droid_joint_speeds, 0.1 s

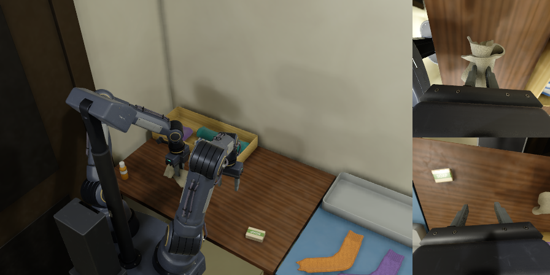R joints -35 15 -23 110 -16 60 10, 391 -166 171, 0 0 -100, -19 98 0, 60. L joints -1 32 26 110 -38 57 -40, 406 95 103, 0 0 -100, 100 0 0, 20. Torso joints 493. Base. Camera -607 -828 1376, 62 47 -63, 57 -82 -5

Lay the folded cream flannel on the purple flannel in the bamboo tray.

[0.00, 0.00, 0.00, 0.00, 0.00, 0.00, 0.00, 0.45, 0.21, -0.10, 0.00, -0.15, 0.05, 0.11, -0.33, 0.85, 0.000, 0.000, 0.000, 0.00]
